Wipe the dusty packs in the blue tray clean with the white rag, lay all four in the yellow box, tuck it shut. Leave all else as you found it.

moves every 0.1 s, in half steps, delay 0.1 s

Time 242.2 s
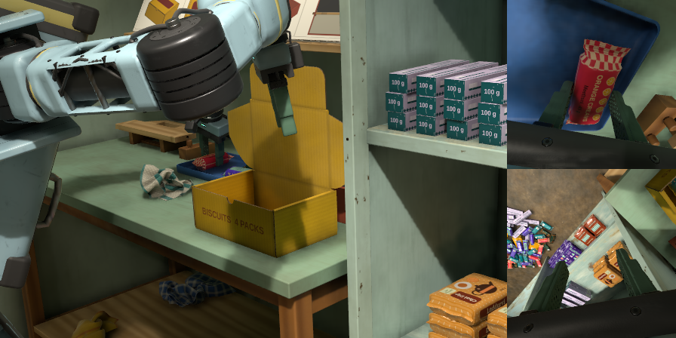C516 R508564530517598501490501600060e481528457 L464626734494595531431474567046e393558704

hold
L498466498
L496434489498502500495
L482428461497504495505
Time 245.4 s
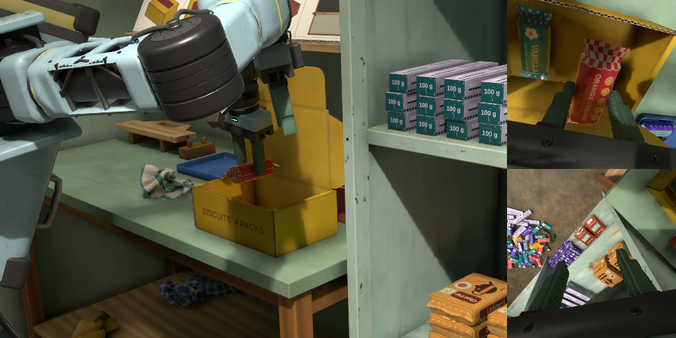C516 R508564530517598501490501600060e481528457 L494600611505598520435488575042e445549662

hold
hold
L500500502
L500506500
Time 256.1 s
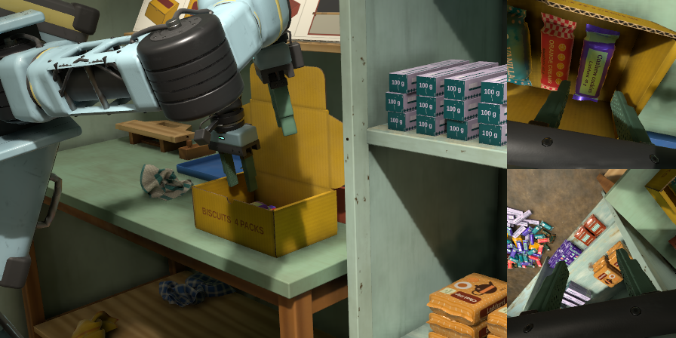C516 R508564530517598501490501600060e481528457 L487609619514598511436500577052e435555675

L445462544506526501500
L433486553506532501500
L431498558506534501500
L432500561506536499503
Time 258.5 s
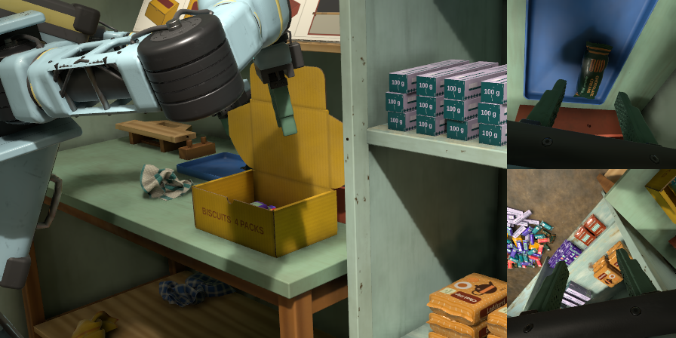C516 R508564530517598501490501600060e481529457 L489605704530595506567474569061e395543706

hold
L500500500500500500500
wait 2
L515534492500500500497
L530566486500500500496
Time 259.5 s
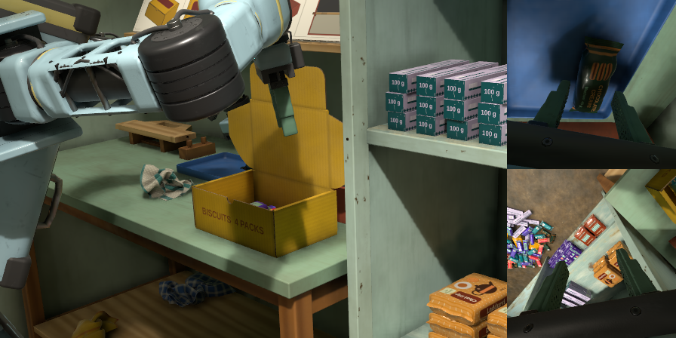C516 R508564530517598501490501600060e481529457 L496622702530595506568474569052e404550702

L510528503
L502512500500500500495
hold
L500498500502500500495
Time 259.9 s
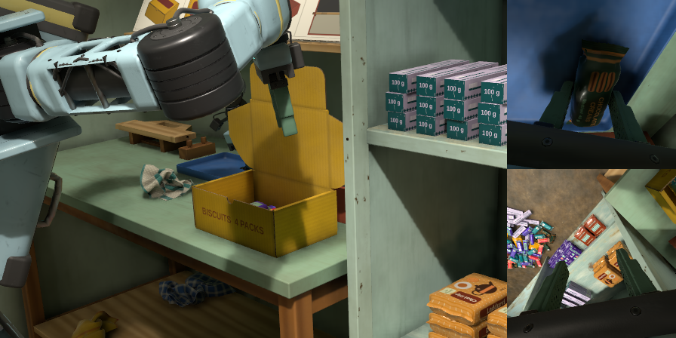C516 R508564530517598501490501600060e481528457 L498627703530595505568474569045e407553700

hold
L500502500500500500495
L500496500
L496464497500500500505
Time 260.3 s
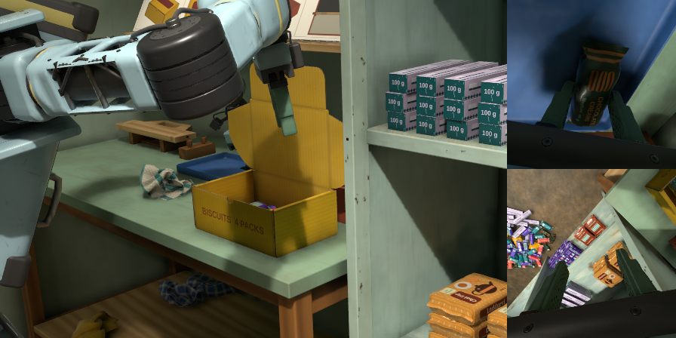C516 R508564530517598501490501600060e481528457 L498626703530595506568474569043e407552700

L487432490
L464430468498500502505
L437450446495502503500
L423466434e442476526
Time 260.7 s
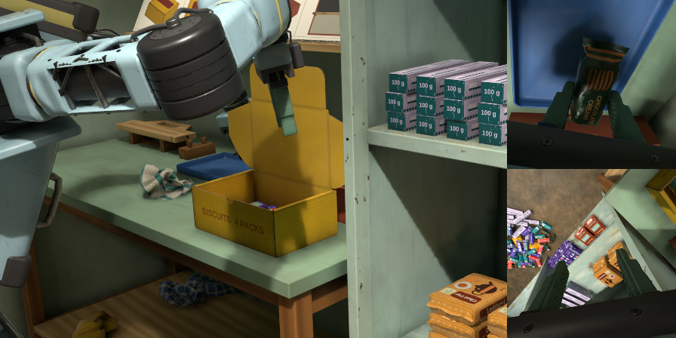C516 R508564530517598501490501600060e481528457 L492614698530595506568475569042e402548703

L419472431497502504500
L420476427495502503500
L424476426495504503500
L425478422495504505500
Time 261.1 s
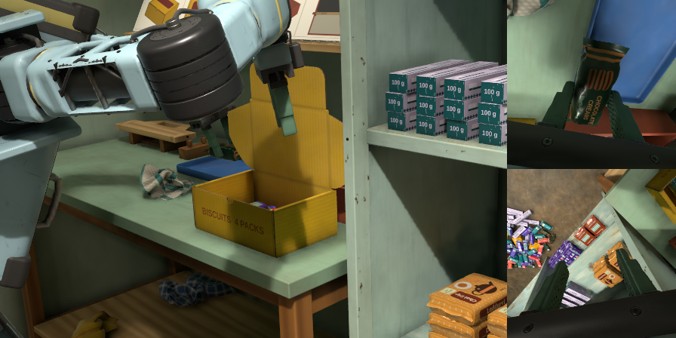C516 R508564530517598501490501600060e481528457 L475608683529596504569477568042e389544708

L425478420495502505500
L430480417495502503500e477492505
L436482414495502503500e494490501
L458482405495502505500e527494496
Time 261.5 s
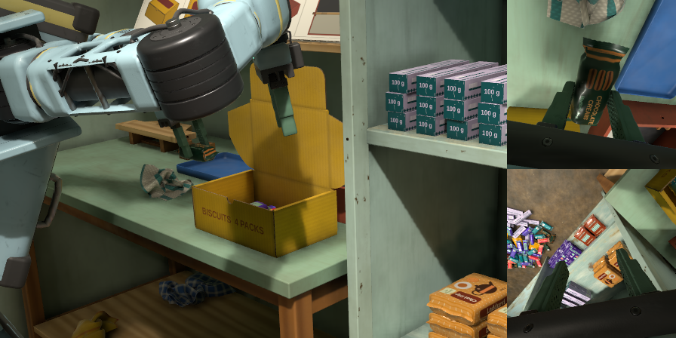C516 R508564530517598501490501600060e481528457 L459603666527596501571480568042e382542709

L483484398495504505500e563498487
L515490397497504506500
L543496403497502504500
L560496410497502504500
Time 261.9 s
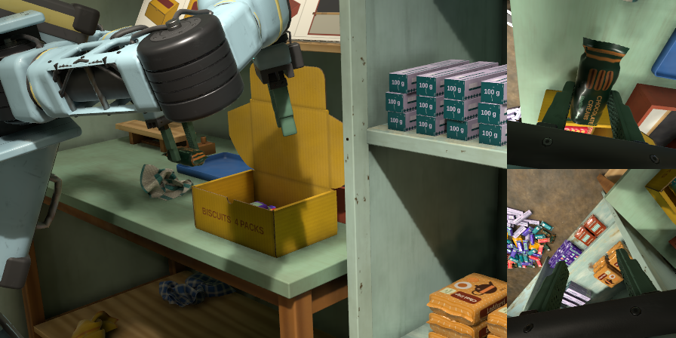C516 R508564530517598501490501600060e481529457 L458600645524597499573483566042e394542707

L565498415495502503500
L571500420496502501500e596502442
L574502422498502502500e590498437
L578500425498502502500
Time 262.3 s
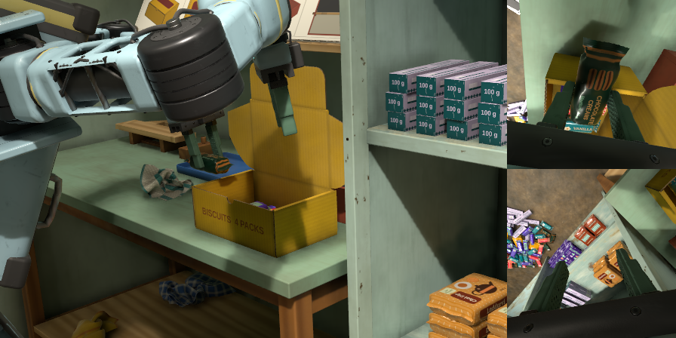C516 R508563530517598501490501600060e481528457 L473600627521598496574487566042e417543696

L576500426498502502500
L566500437496502499500
L550502453498502500500
L528500476
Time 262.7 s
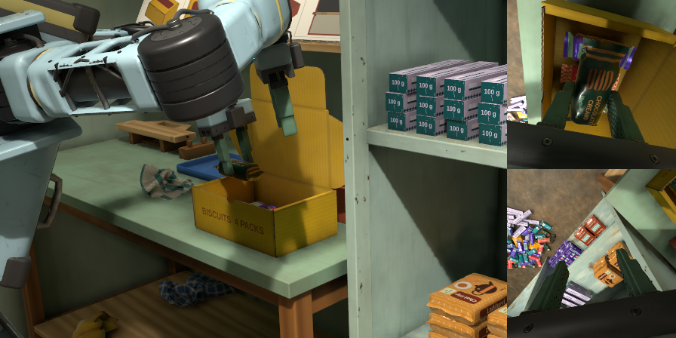C516 R508564530517598501490501600060e481528457 L488601612519598494575489565042e433544681

L509500493
hold
hold
hold
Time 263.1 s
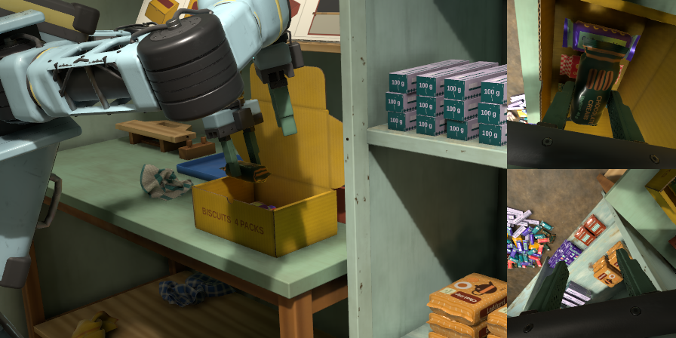C516 R508564530517598501490501600060e481528457 L490601610519598494575489565042e436545677

hold
L500532500
L500562500e498528498
L498568500e499528496
L500556500
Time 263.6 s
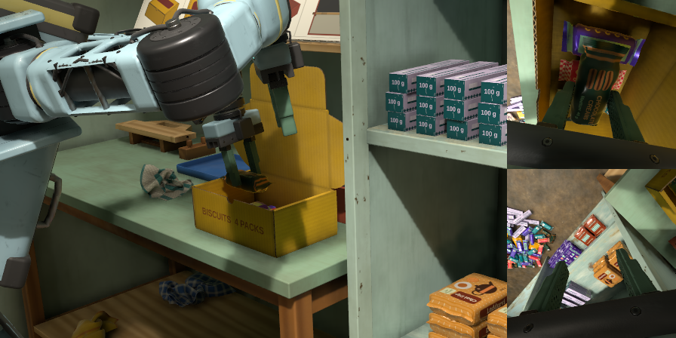C516 R508564530517598501490501600060e481529457 L490607610519598494575489565042e436548677

L500546500
L498536500500500500510
L500520500500500500508
hold
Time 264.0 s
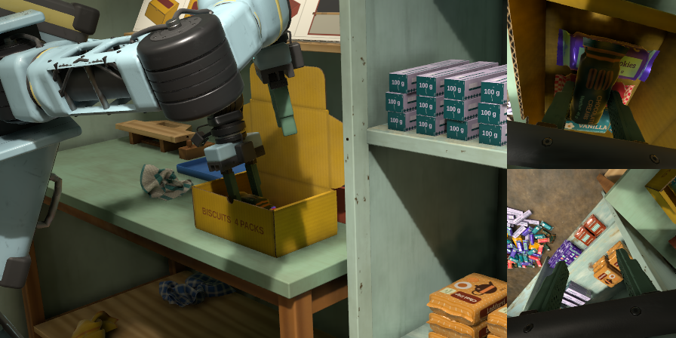C516 R508564530517598501490501600060e481528457 L490618610519598494575489565048e435553676

hold
hold
hold
R502500514509508495494 L500468500
R504500527517516492486 L500434502500500500490
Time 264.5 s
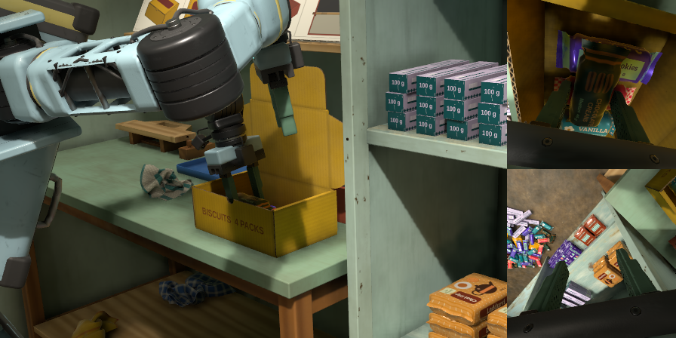C516 R508564531518598502491500600060e481528457 L490618610519598494575489565050e435554675

R505498533522520489500 L498412502500500502500
R507498537524522487492 L494404501501500504500e505444505
R506498539524522487500 L491398503503500507500e506438501
R507498537524522487492 L489396504502500510500e504440499
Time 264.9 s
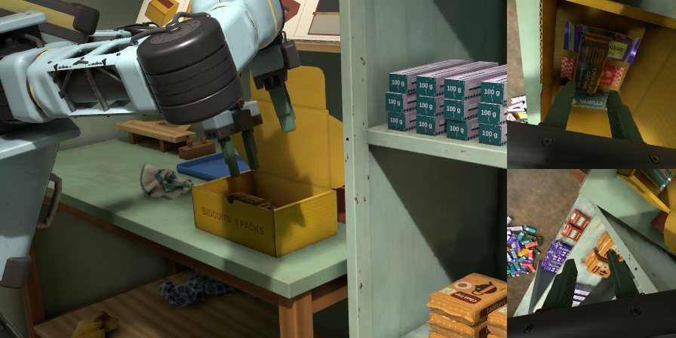C516 R509563538527595514506483598038e481529457 L489598610518598495576490565040e436544677

R507496537524522487500 L487396504502500510500e505442495
R507498537526522488492 L489396504502500510500e505442491
R506498539526522488500 L493396505502498510500
R508496538524524487492 L497396508505498509500
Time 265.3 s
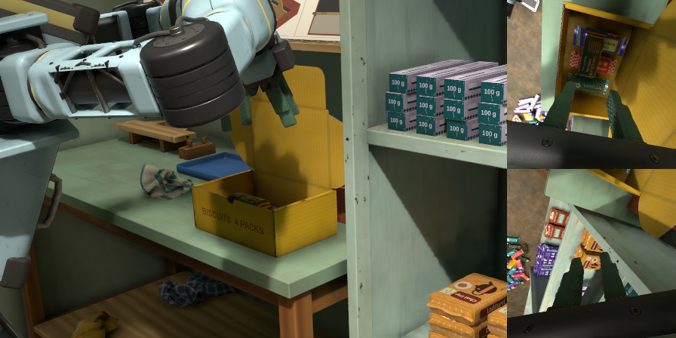C516 R511563546538589526520465591022e481530457 L487576611510599496576495565040e437531676

R510496540524524487500 L500398510505500509500
R514498545524522487494 L504398513503500509500
R519498547524522487500 L515404520503500509500e497434477
R525498552524522487494 L530414531503500509500e491428476
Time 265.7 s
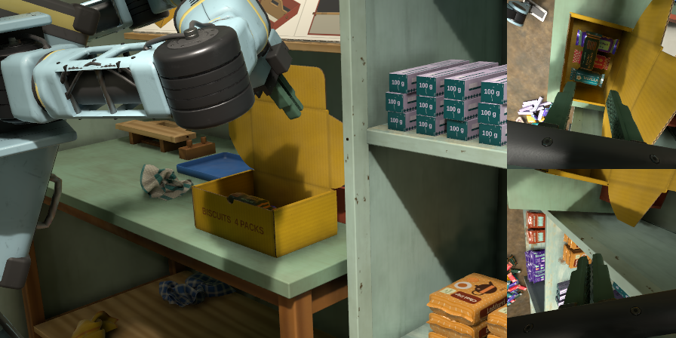C516 R513562556551579533531447579006e484532460 L487553614504600499576498565040e437520673

R539502563522520489500 L551444548e499454478
R554506573518516491500 L567478563502500502500
R565508577e536506568 L566498560
R568508571 L552502546
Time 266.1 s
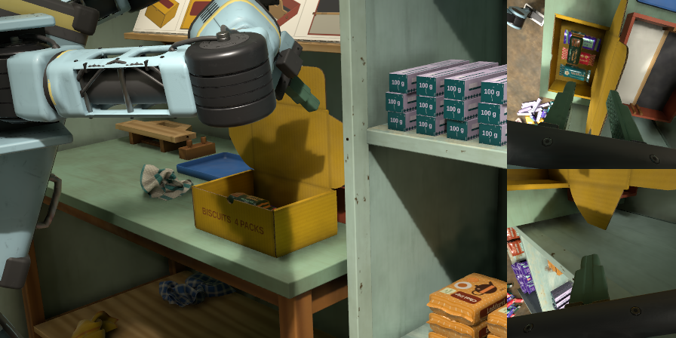C516 R523563570561570537536434566000e491534471 L498543624500600500576501565040e438510667

R560506558 L529504525
R544506543
R525502524
hold
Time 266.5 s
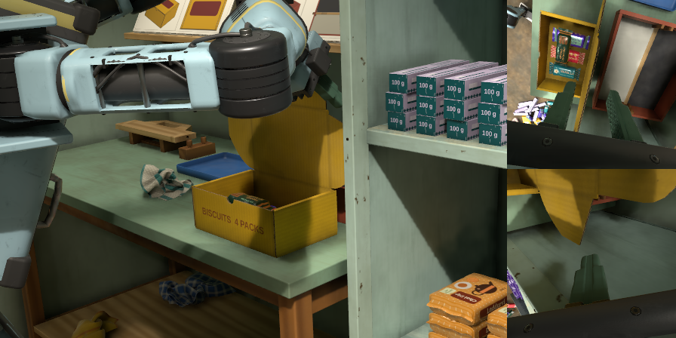C516 R534564582561570537536434566000e497535484 L503543629500600500576500565040e439511665

hold
R500500498
hold
hold
R523518524 L500526500500500500497
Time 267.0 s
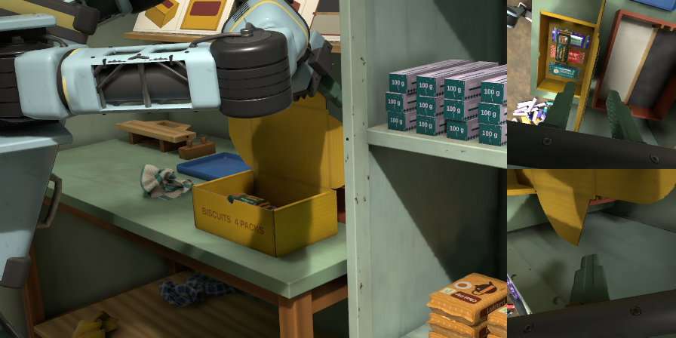C516 R535564582561570537536434566000e497535485 L503543629500600500576500565040e439511665

R544536545 L500554500500500500494
R552550554 L502570502
R551550550 L502568502
R540548540 L498556500e500526512
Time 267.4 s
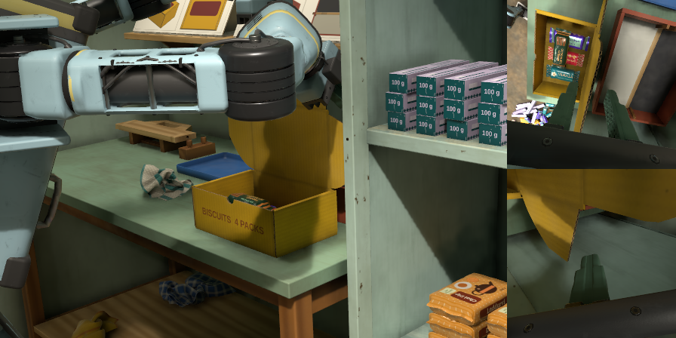C516 R542571589561570537536434566000e499538493 L504553629500600500576500565034e439516668

R532542527 L498542498e499514508
R518524515 L498522498
R505510505
R500500500 L500500500
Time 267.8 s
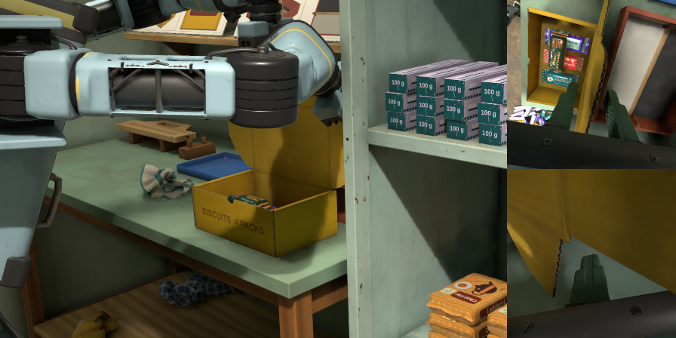C516 R549579596561570537536434566000e500543500 L503562629500600500576500565034e439520670

L500500500500500500466
hold
hold
hold
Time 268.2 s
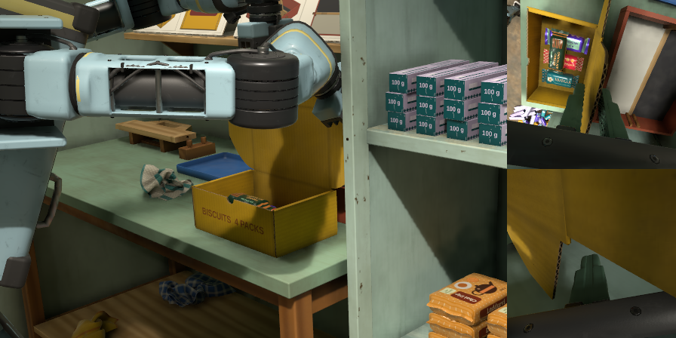C516 R549579596561570537536434565000e500543500 L503562629500600500576500565011e439520670

hold
hold
R496500497
R483500479
R465500462
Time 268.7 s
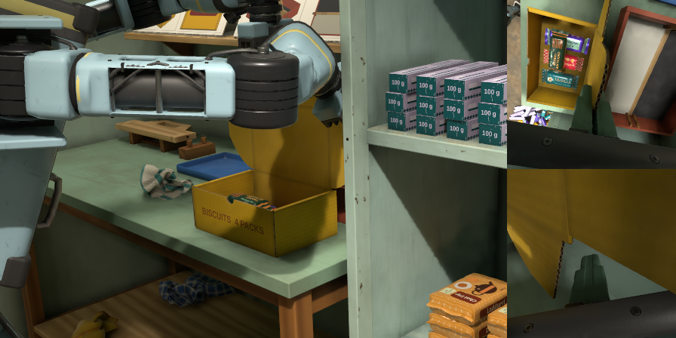C516 R549579596561570537536434565000e500543500 L503562629500600500576500565002e439520670

R450500466
R440502481e495496477
R432508494e498498488
R430512498e499504494
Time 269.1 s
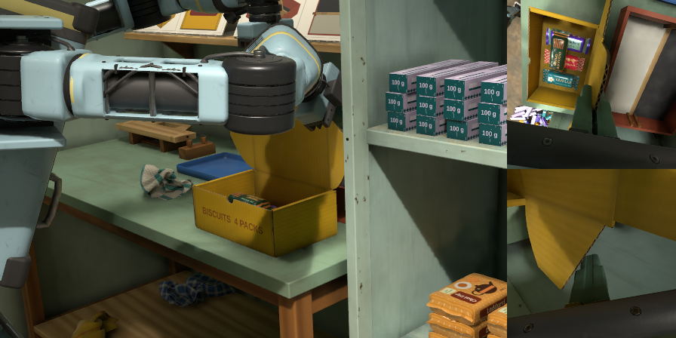C516 R540579589562569537536433565000e499542492 L503562628500600500576500564002e439520670

R431514500e500508502
R434514506e502508512
R440512523500500500500e505508531
R449510541
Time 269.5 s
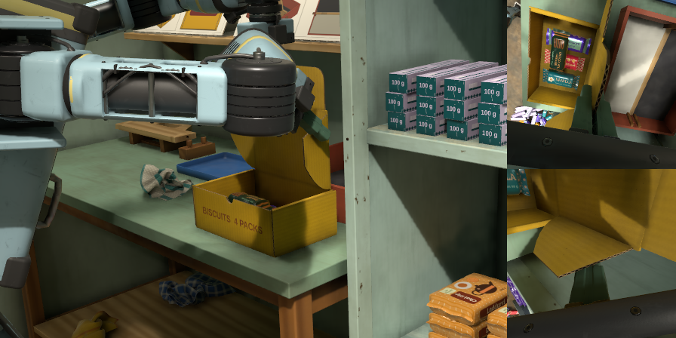C516 R525581589562570537536433565000e499543492 L503562628500600500577500564002e439521670

R468506554
R485504560
R500502557
R509500546
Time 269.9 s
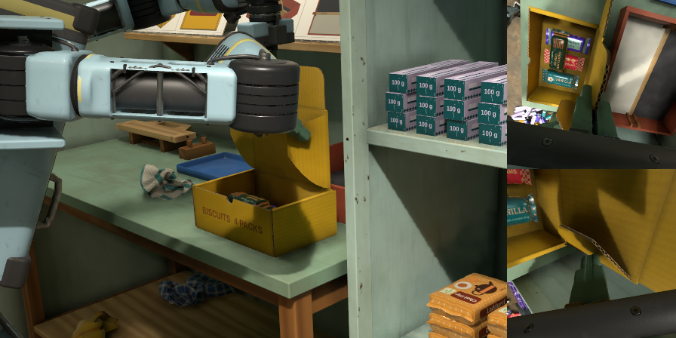C516 R518582599562570536537434565000e501545503 L503562629500600500576500565002e439521670

R508498526
hold
R499498504
hold
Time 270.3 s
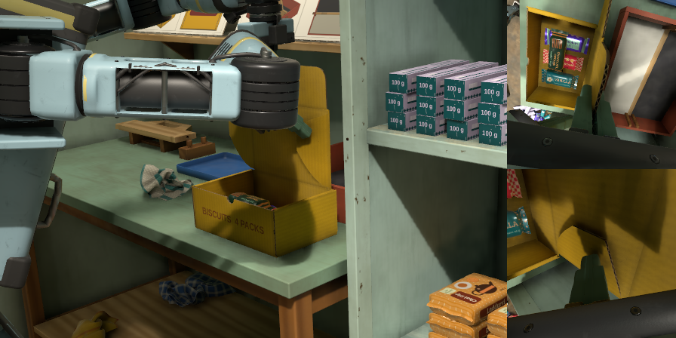C516 R519583605561570536537434566000e501545509 L503562629500600500576500565002e439520670

L500500498
hold
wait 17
R493500469
R485500435
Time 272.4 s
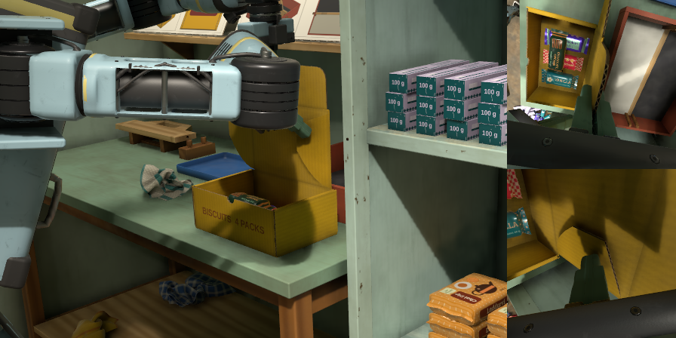C516 R519582604561570537536434566000e501545509 L503562629500600500576500565002e439520670

R503498413
R524492411 L500500498500500500532
R532472420
R528446437e484462433 L500500500
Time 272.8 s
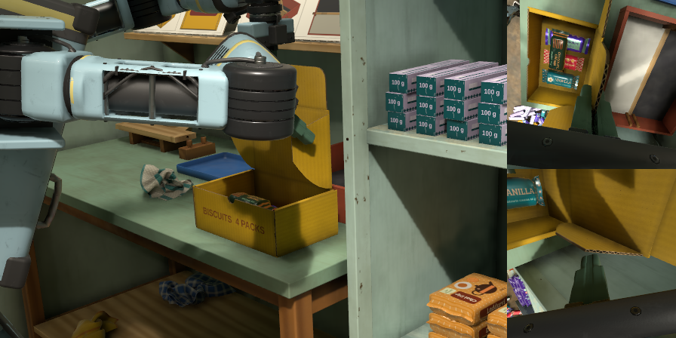C516 R520581586562570537536434565000e499545492 L504562629500600500576500565010e439520670

R511420469500500502500e492450471
R492406499497502506510e503446509 L495498505
R481410517492506515508e512444542 L476496527
R480424523488508525511e512444554 L456492552
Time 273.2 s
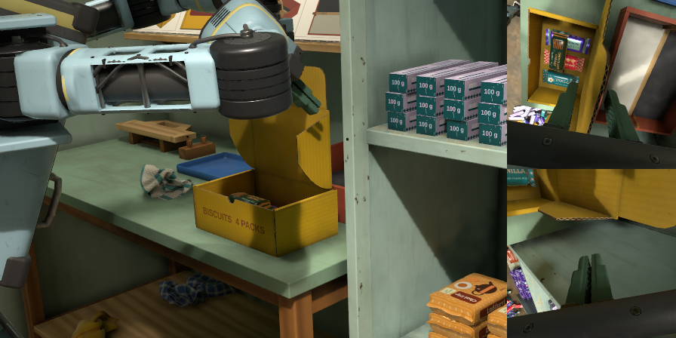C516 R521563581560572535539435566010e497535485 L503562629500600500576500565034e439520670

R478442525487508530500 L441490568
R478454523485508532508 L435488571503500496492
R479470519485510534500 L440498566512498490500
R481474519485510532506 L449502557521498483489
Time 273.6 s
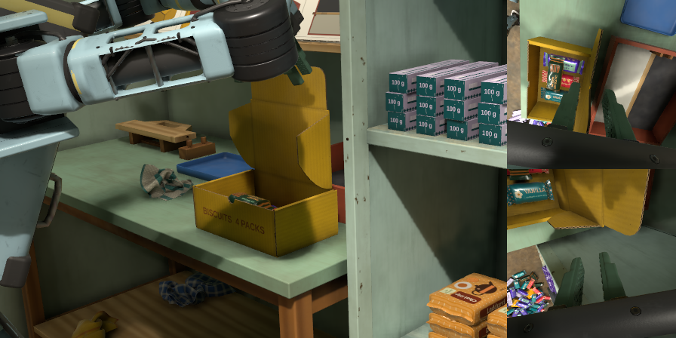C516 R517552586543587524556454569021e499525497 L490560644503600502576496565026e428520684

R481478517485508532500 L461508545525498480500
R481476519485508532507e494464554 L471512532525498480495e462488527
R484476524485510532500e490456555 L482512524525498480500
R490476529485510530506e485452558 L489510519526498478496
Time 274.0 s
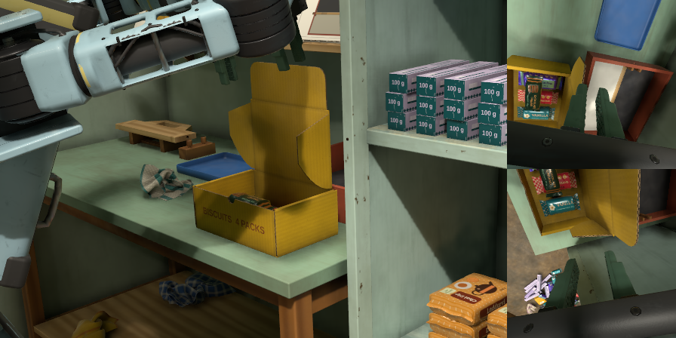C516 R513546590522597511569477569034e499518510 L482562653518596521572472564013e417519694

R500478542485508530500e480456576 L496514514526496478500
R511480558488506527500e474462593 L501512508525496480500
R530498571493504517500e470482603 L504510503525498480500
R542524571497502506495e474506593 L506516501526498478492
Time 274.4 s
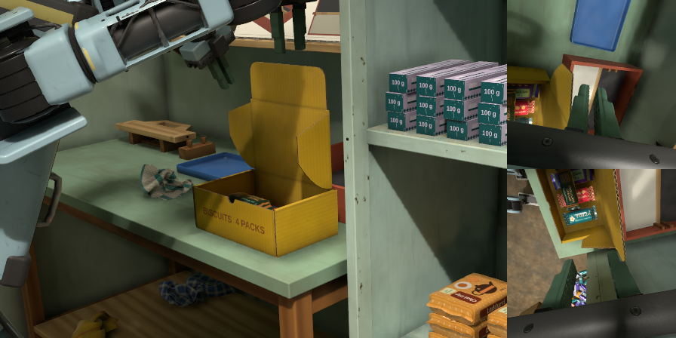C516 R514542601501600500575499566040e495509526 L482564656533586539564449558008e415518695

R533562547500502500500 L512522504528496478500
R517582523500500498492 L519522505525498480500
R510584503 L531538511516500486500
R504564499502500498468 L541552520
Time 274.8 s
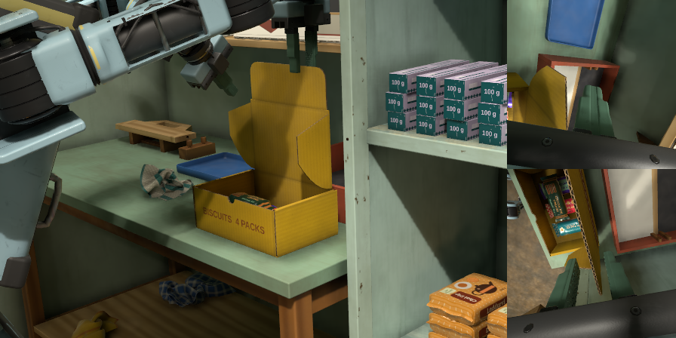C516 R519555610499600499575501566032e493514540 L485569657545571554553430547000e419520692

R502536500 L540552528
L528542527
L514522514
L502508502
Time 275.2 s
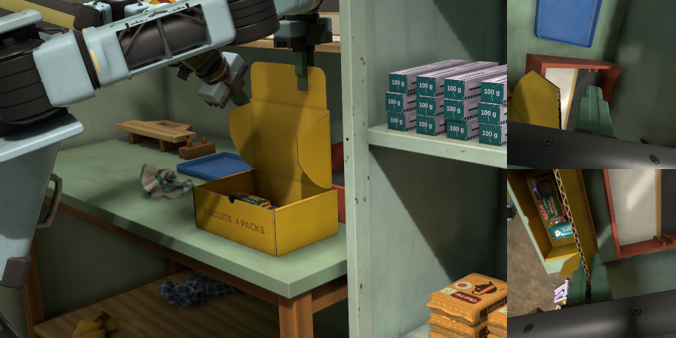C516 R520562610500600500576500565002e495518538 L493579662546570555552429547000e421526692

L480500487
L459500474e498496502
L461500462e509494491
L475502450e526496478
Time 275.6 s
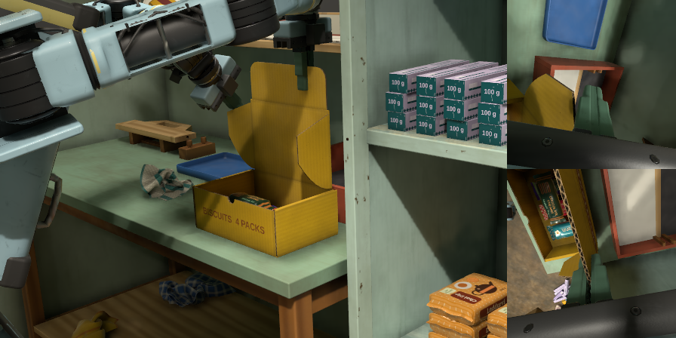C516 R520562610500600500576500566002e495518538 L487579658546570555552428547000e421526692

L487506441
L491508436
L491510436e543498458
L491510436e544480448
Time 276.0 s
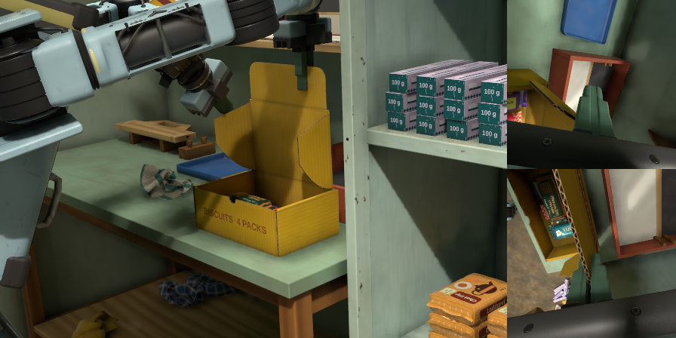C516 R520562610500600500575500566002e495518538 L484580646546569555552428547000e427526686

L499510439e541460443
L511508443e539470441
L526506449e537492445
L537508457e531506454
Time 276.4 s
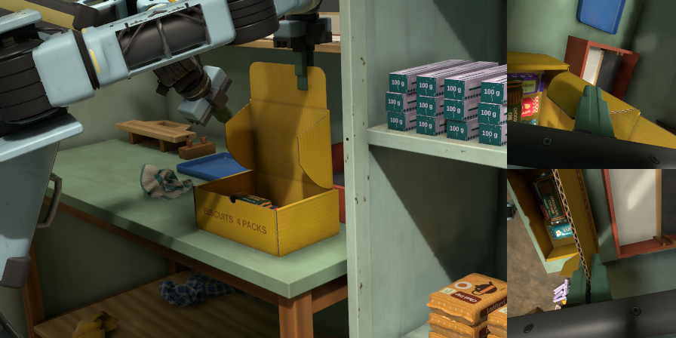C516 R520562610500600500575500566002e494518538 L485582634546569556552428546000e436521675

L545504470
L549502485
L547500497
L540498504
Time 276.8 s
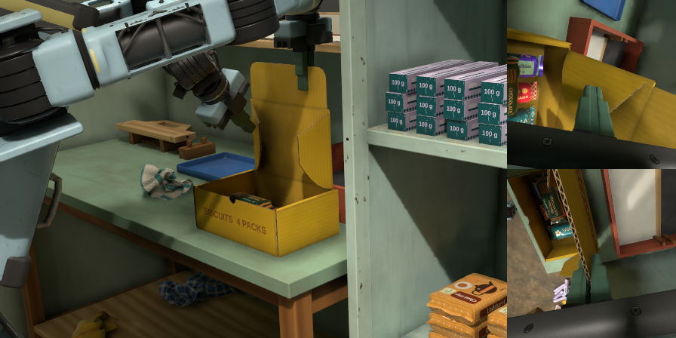C516 R520562610500600500575500566002e495518538 L494583628545570556552429547000e441522667

L524498504
hold
L502500500
hold
hold
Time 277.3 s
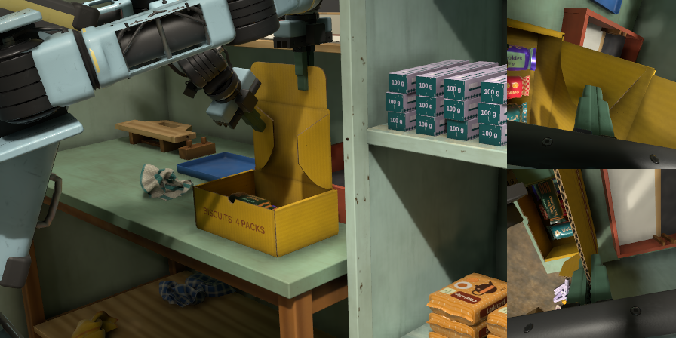C516 R520562610500600500576500565002e494518538 L498583629546570555552429547000e442522666

hold
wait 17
L466500495
L430500496
L413500513498500500500e477484533
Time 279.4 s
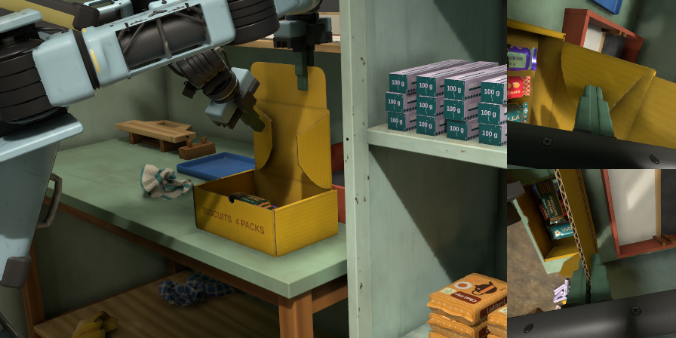C516 R520562610500600500576500565002e494518538 L496583628546570555552429547000e442522666

L412500531494500501510e463462543
L427506531483502504507e453470556
L446512522471506506506
L464516513465508507500
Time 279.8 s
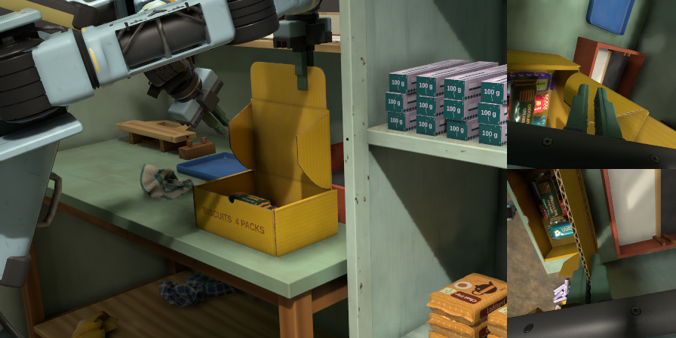C516 R520562610500600500576500565002e494518538 L479583633547573550553431550010e434517676

L475514504465508507504
L480514499465510507500
L482514497465510507504
L482514497465508505500
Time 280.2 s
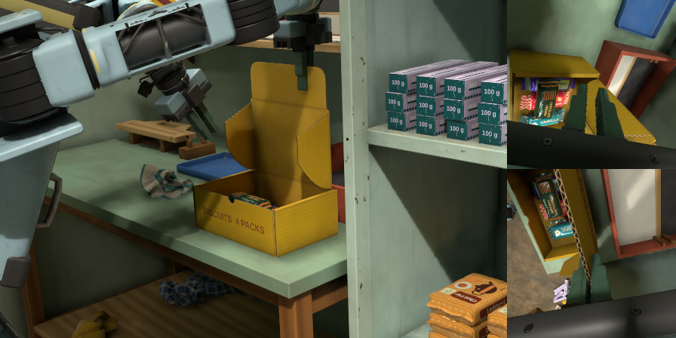C516 R520562610500600500576500565002e495518538 L472587634545585526560449562012e421522691

L483514493463510503500
L485516490464510499500
L486516488464510497505
L486516484464510495500e439530531
